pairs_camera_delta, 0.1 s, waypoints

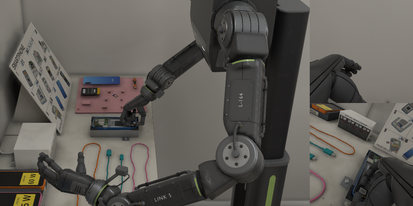R -78 83 1799, -3 98 19, -100 -3 -4, 10, tips 16 23 89, 15 53 92, 6 37 58, -8 35 51, -18 34 46. L -226 130 1255, -42 -59 69, 85 0 52, 81, tips 13 10 103, 18 -89 104, 3 -89 105, -11 -90 102, -24 -88 86. Base. Camera 971, 3 -88 -48

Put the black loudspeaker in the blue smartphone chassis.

R: position x=+0 y=+0 z=+0 rotation rx=+0.0 ry=+0.5 rz=+0.4 grip=+6 thumb thumb_x=-1 thumb_y=-4 thumb_z=+1 index index_x=+0 index_y=+2 index_z=+0 middle middle_x=+0 middle_y=+0 middle_z=+0 ring ring_x=+0 ring_y=+0 ring_z=+0 little little_x=+0 little_y=-1 little_z=+1 | L: position x=+0 y=+0 z=+0 rotation rx=+0.0 ry=+0.0 rz=+0.0 | base forward=+0 left=+1 turn_left=+0.0
